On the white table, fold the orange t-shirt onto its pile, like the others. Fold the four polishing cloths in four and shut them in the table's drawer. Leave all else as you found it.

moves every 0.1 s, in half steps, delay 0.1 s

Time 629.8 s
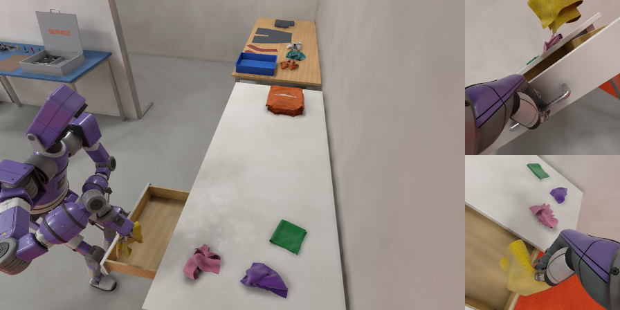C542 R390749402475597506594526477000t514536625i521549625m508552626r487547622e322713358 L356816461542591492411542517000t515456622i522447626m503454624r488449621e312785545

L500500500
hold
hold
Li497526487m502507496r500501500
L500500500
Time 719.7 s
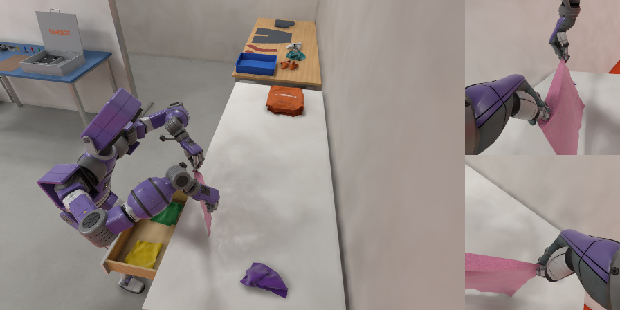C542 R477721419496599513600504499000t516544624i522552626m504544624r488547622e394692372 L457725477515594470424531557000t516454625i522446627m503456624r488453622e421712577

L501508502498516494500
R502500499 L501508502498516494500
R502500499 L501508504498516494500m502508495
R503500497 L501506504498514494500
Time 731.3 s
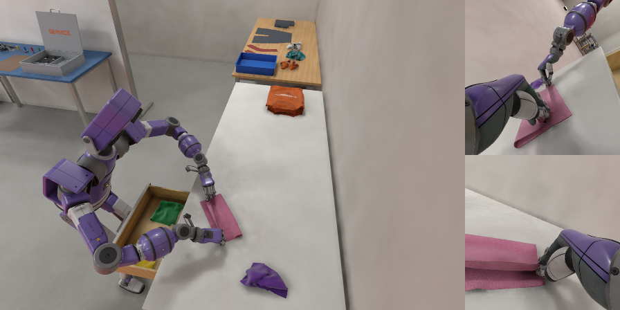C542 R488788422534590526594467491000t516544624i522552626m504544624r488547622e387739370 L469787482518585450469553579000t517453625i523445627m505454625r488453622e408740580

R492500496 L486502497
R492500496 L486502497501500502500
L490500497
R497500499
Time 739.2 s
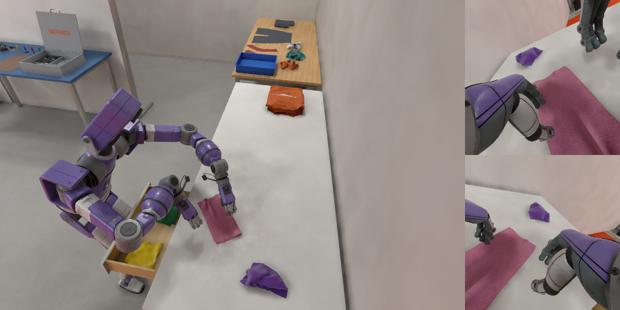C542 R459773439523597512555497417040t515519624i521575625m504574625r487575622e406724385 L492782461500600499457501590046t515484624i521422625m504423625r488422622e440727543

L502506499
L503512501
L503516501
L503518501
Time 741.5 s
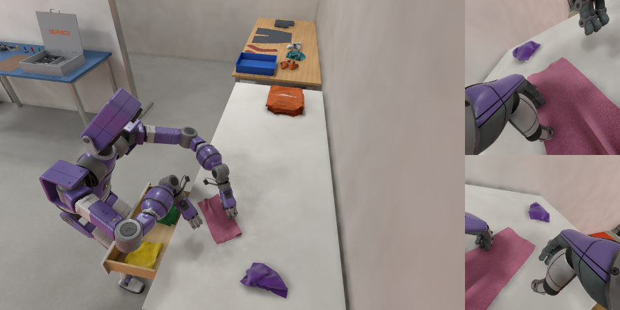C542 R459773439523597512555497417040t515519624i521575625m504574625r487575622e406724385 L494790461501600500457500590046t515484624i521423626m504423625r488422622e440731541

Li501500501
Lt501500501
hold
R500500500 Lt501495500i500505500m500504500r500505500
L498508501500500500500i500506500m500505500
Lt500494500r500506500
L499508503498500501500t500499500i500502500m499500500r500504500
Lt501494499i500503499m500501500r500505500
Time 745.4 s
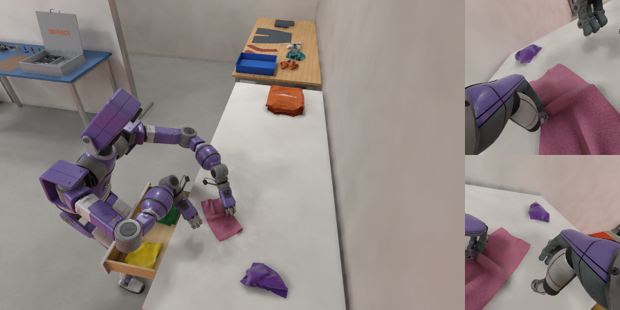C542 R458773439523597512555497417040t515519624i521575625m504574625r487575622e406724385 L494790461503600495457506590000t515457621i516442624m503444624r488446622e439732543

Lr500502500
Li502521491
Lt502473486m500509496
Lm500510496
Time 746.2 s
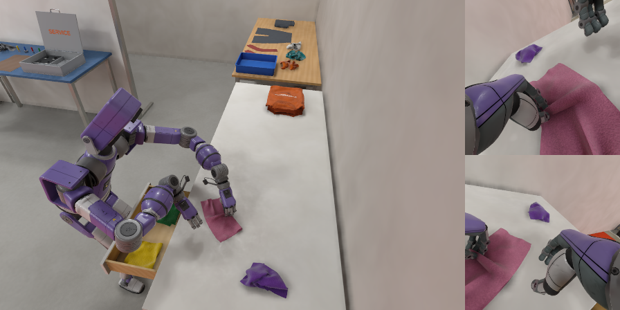C542 R459773439523597512555497417040t515519624i521575625m504574625r487575622e406724385 L494790461503600495457506590000t517457622i523443625m504444625r488448622e439732543

hold
Li501523490r500501500
hold
hold
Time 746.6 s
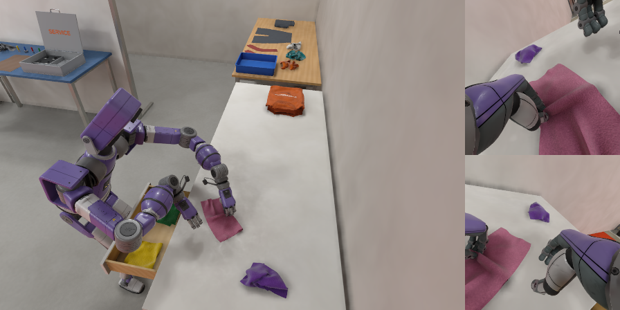C542 R459773439523597512555497417040t515519624i521575625m504574625r487575622e406724385 L494790461503600495457506590000t516457622i519443626m503445624r488449621e439732543

Lt504471485
hold
R501500502
R503502503e506488504 L498510501501502504500m502509496
Re508482505 L498508501500502506500r500501500
R505502502e507482506 L498508501498502507500t503471484
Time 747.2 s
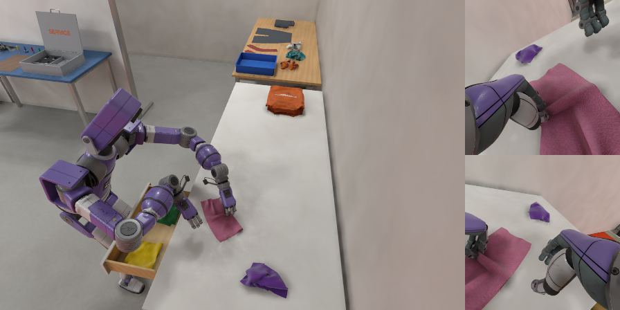C542 R459773439523597511555497417040t515519624i521575625m504574625r487575622e407722385 L494790461502600495457506590000t517457622i520443626m504445624r488450621e439733543

R506502504501502502500e508482510 L499506503498502507500
R507502506e509484512 L499504503497502510500i499524489
R507502506499500503500e509486512 L500502500497502510500
R507502506e508486510 L500500500497502510500
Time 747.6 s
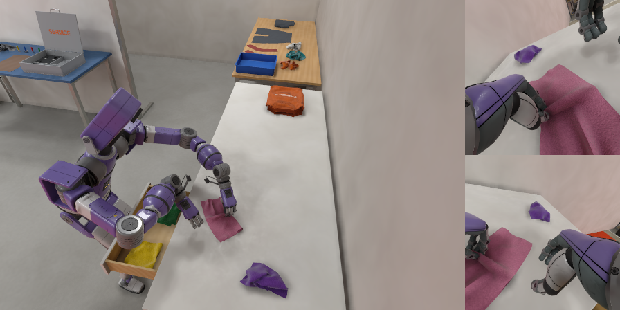C542 R460774440522597511555497416040t515519624i521575625m504574625r487575622e408719387 L494790461496600492458505591000t517457622i521443626m505445625r488450621e439733542

R507502506e508488510 L500498500497502510500m500510495
R505502507500502500500 L501496502497502510500
R505502507 L501496502497502510500
R506502504 L502494499497502510500
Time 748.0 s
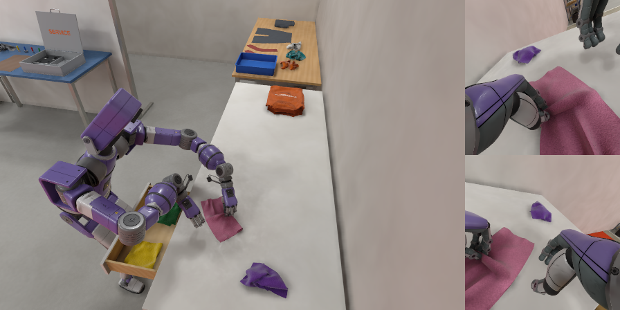C542 R461774442522597511554497416040t515519624i521575625m504574625r487575622e410717389 L494789461489599491459504591000t518457622i522443626m505445625r488451621e440734540

R506502504499500503500 L502496499497502510500
R507504506 L502496499496502508500
R507502506 L501496502496502508500
R505502507500502500500 L501496502497500510500
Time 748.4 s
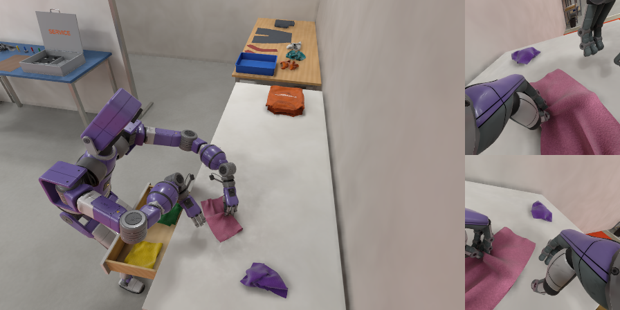C542 R462775443520597510554497416040t515519624i521575625m504574625r487575622e411717391 L494788461483598488460504592000t518457622i522443626m505445625r488451621e440734538

R505502507 L503496501497500510500
R507504506 L502496499497502510500
R507504506499500503500 L502494499496502508500
R507502506 L500496500496502508500
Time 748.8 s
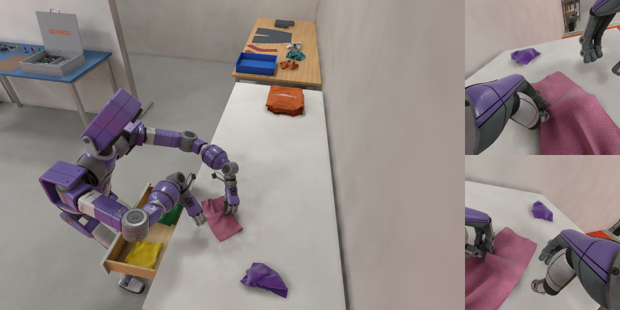C542 R464775444520597510553497415040t515519624i521575625m504574625r487575622e412718393 L494787461476596486461503592000t518457622i522443626m505445625r488451621e441734535

R507502506 L501496502497502510500
R504502505500502500500 L501496502497502510500
R504502505 L502496499496502508500
R507502506 L503496501498502507500
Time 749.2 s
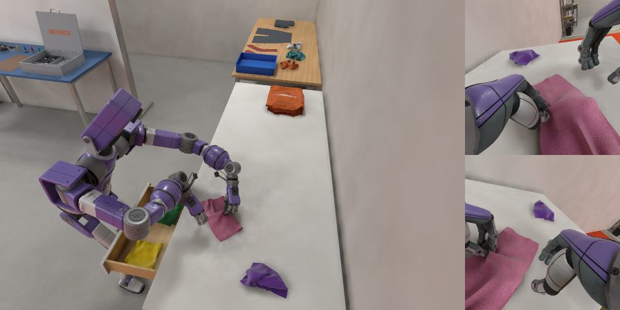C542 R465776445519598509553497415040t515519624i521575625m504574625r487575622e413718394 L494786461469594484462503592000t518457622i522443626m505445625r488451621e441734532

R507502506501500502500 L500496500498502507500
R504502505 L500496500498502507500
R503502503 L500498500498500507500
L502498499
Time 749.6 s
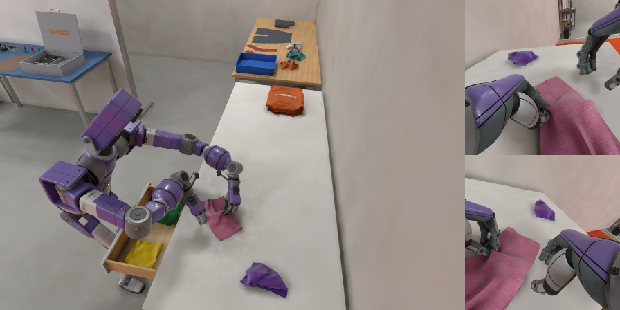C542 R466776446519598509553498415040t515519624i521575625m504574625r487575622e413718396 L494785461464592483463502593000t518457622i522443626m505445625r488451621e442734530

R503500501
hold
hold
R503500503t500498500i500502500m500502500r500502500 L501500502498502501500
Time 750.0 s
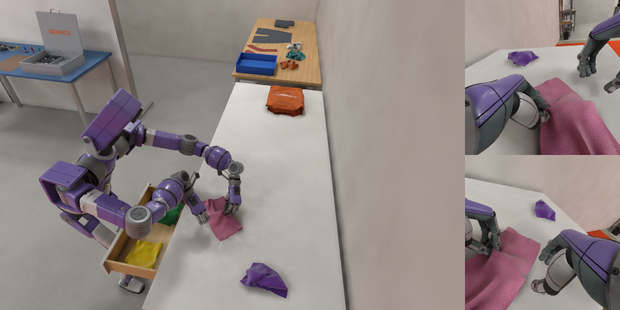C542 R466776446519598509553498415040t515519624i521575625m504574625r487575622e413718396 L494785461463591483463502593000t518457622i522443626m505445625r488451621e442734529

R507502508498500501500t500496500i500504500m500504500r500504500
R513504512 L500502500498504501500
R516506515 L498502501497506499500
R516510515 L500500500497506499500
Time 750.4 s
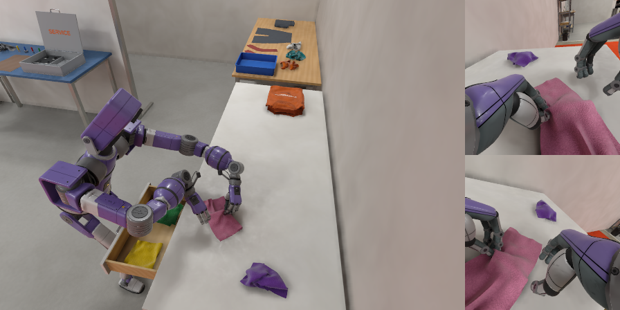C542 R468777448518598509553498415047t515516624i521578625m504578625r487578622e415719399 L494785461463591483465504594000t518457622i522443626m505445625r488451621e442734528

R517512517 L500500500497506499500
R518514515498498501500 L499498498497508499500
R515514512 L500500500496508500500
R511516507499500503500 L500500500497504499500
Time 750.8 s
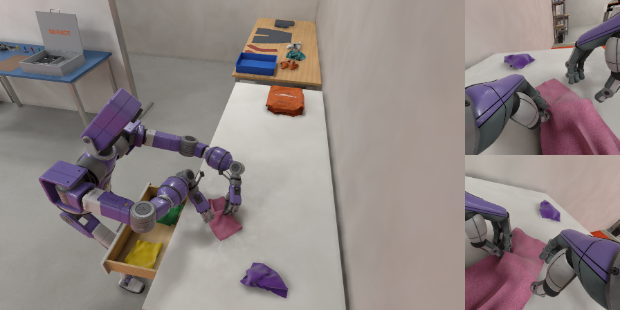C542 R472779452518598508553497415048t515516624i521578625m504578625r487578622e416720404 L494785461463591483470506595000t518457622i522443626m505445625r488451621e442734525

R508518505499500503500 L500502500499502498500
R506522504497500503500 L500500500
R505524502498500505500
R505524502
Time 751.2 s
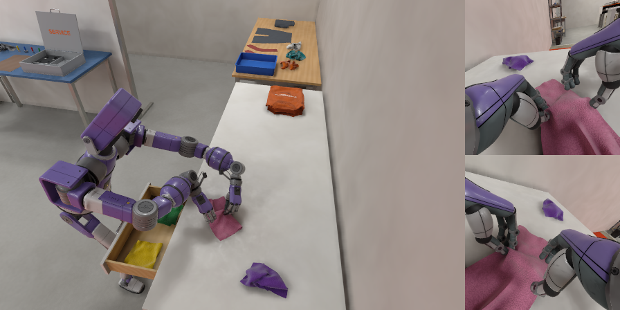C542 R473783453515599506553497415048t515516624i521578625m504578625r487578622e417722407 L494785461463591482471507596000t518457622i522443626m505445625r488451621e442734525

R503522503499500503500
R501518502499500503500
R500514500499500503500
hold
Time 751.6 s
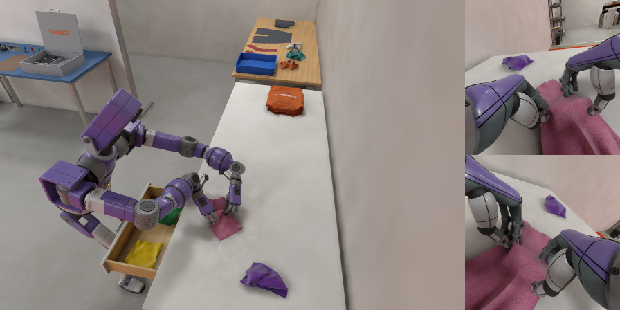C542 R474788453513599506553498415048t515516624i521578625m504578625r487578622e417724409 L494785461463591482471507596000t518457622i522443626m505445625r488451621e442734525

hold
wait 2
R502502499
R502504499
R501506502
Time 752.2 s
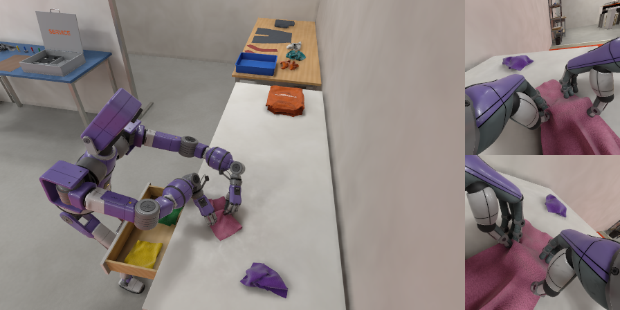C542 R474788453513599506553498415048t515516624i521578625m504578625r487578622e417724409 L494785461463591482471507596000t518457622i522443626m505445625r488451621e442734525

R501506502
R501508502
R500508500
R500508500
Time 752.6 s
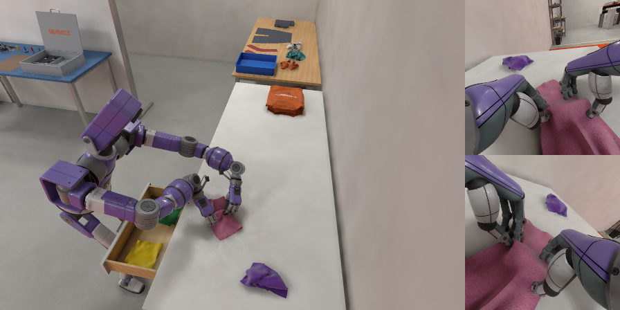C542 R474789453513599505553498415048t515516624i521578625m504578625r487578622e417725409 L494785461463591482471507596000t518457622i522443626m505445625r488451621e442734525

Rm500501501
hold
Rt500500501
hold
Rm500502501
Rt500499500
Rt500505500i500495500m500496501r500495500
hold
Rr500495500
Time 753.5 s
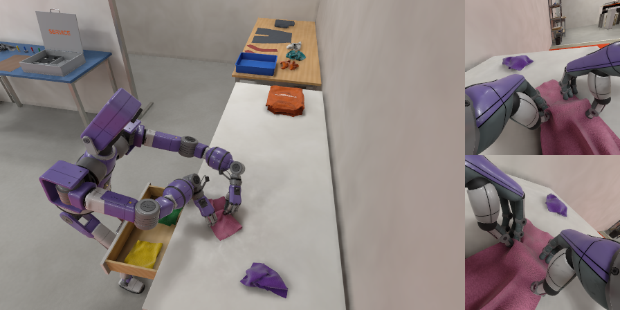C542 R474789453513599505553498415043t515518625i521575625m504576625r487575622e417725409 L494785461463591482471507596000t518457622i522443626m505445625r488451621e442734525

Rt500505500i500496500m500495500r500496500
Rt500504499i500499500m500499500r500496500
Rt501508499i500496500m500498500r500496500
Rt501511498i500495499m500497499r500496500
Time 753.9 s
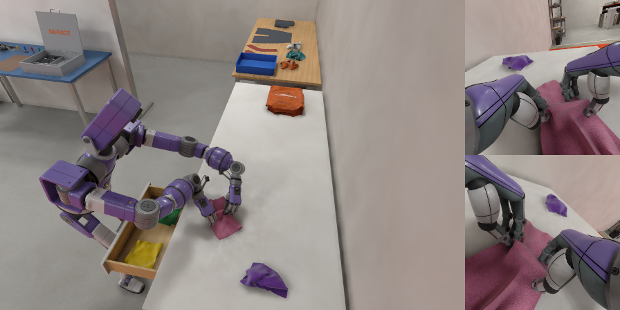C542 R474789453513599505553498415036t515522624i521572625m504573625r487570622e417725409 L494785461463591482471507596000t518457622i522443626m505445625r488451621e442734525

Rm500497500
R498506501500500500500t500507498i500496499m500496500r500498500
Rt500504499r500498500
Rt500501500i500499500r500498500
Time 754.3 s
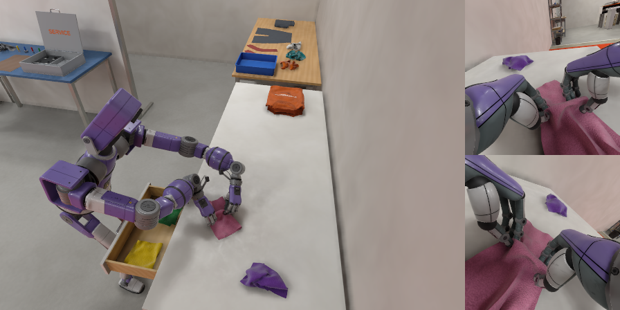C542 R474790453513599505553497415021t516532622i521566624m504569624r487566622e417725409 L494785461463591482471507596000t518457622i522443626m505445625r488451621e442734525

Rt499498501
R501506502t500502500i500498500m500498500r500498500
R501508502i500497500
R499508503500500500500t500504500
Rt500503500i500498500m500498501r500499500
Ri500498500r500498500
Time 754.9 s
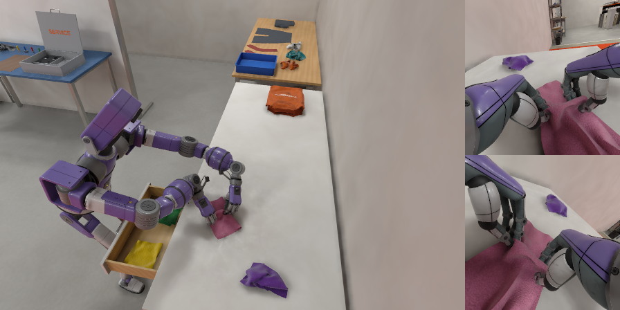C542 R475790453513599505553497415017t516534623i521564624m504567623r487564622e417725410 L494785461463591482471507596000t518457622i522443626m505445625r488451621e442734525

Rt500503499i500498500m500497501
Ri500498500r500498500
Ri500498500m500498501r500498500
Rt500502500
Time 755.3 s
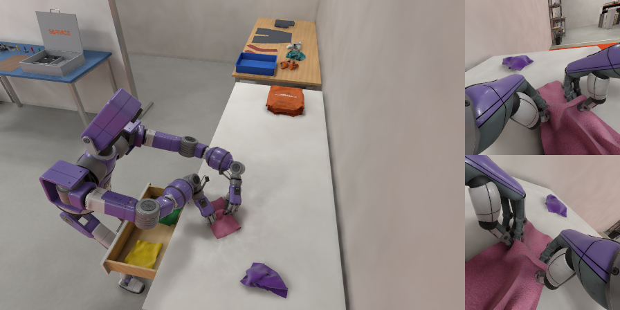C542 R475790453514599504553496415011t516537622i521561624m504564624r487561622e417725410 L494785461463591482471507596000t518457622i522443626m505445625r488451621e442734525

Rt500503500i500498500m500498501
R498508501498500501500t501512496i499492498m500496500r500499500
R498508501497500499500t503523489i499486494m500492498r500498500
R498508501497500497500t503525488i499485494m500491498r500498500
R499508503497500497500i500485494r500498500
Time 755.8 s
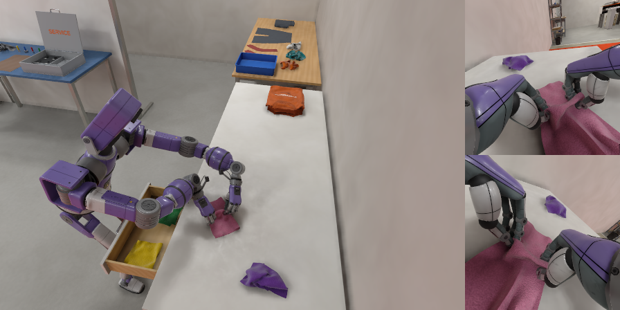C542 R475790453515599502553494416001t516543620i520558623m504560623r488559621e417725411 L494785461463591482471507596000t518457622i522443626m505445625r488451621e442734525

hold
Rt503523488i499484494m500492498r500498500
Ri498483493m500491498
R498508501500500500500t503524488r500498500
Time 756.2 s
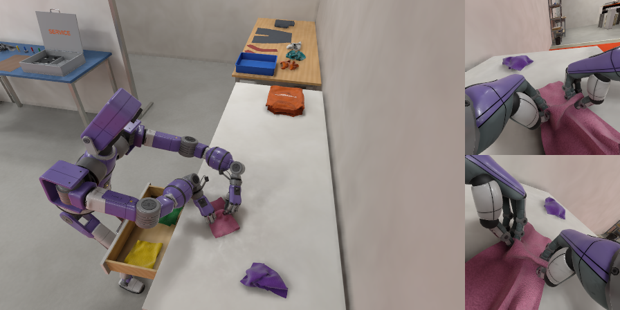C542 R475790453516599501553492416000t516543621i520558624m504559623r488556621e417725411 L494785461463591482471507596000t518457622i522443626m505445625r488451621e442734525

R498510501i500482492
Rt504525487m500491497r500499500
Rr500499500
Ri499481492
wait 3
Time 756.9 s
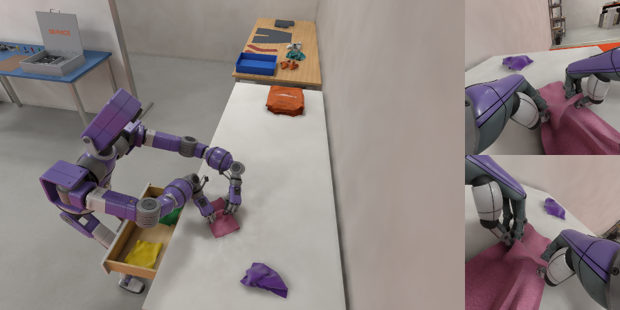C542 R475790453516599501553492416000t515544621i519558624m504558623r488555621e417725411 L494785461463591482471507596000t518457622i522443626m505445625r488451621e442734525

R498502501r500499500
R496504501
Rm501491497
R498502501
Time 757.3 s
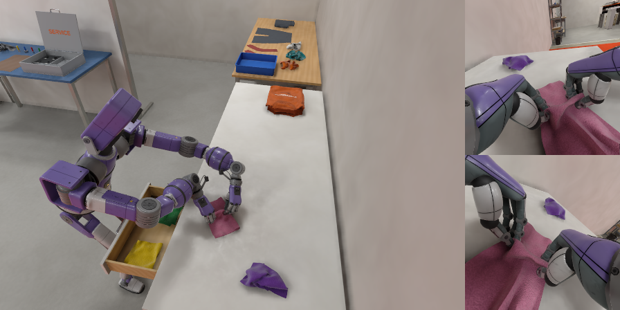C542 R474790453516599501553492416000t515543621i519558624m504558624r488554621e417725411 L494785461463591482471507596000t518457622i522443626m505445625r488451621e442734525

hold
hold
R500502500t504526486
hold
hold
Ri501480492
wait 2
Rt502527486m501490496r500499500
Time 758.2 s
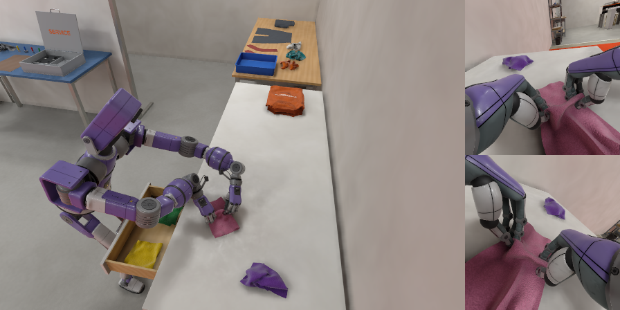C542 R474790453516599501553492416000t518543621i526556625m504558624r488554621e417725411 L494785461463591482471507596000t518457622i522443626m505445625r488451621e442734525

hold
Ri493483492
Ri492482492m500492497r500499500
Rt502525486
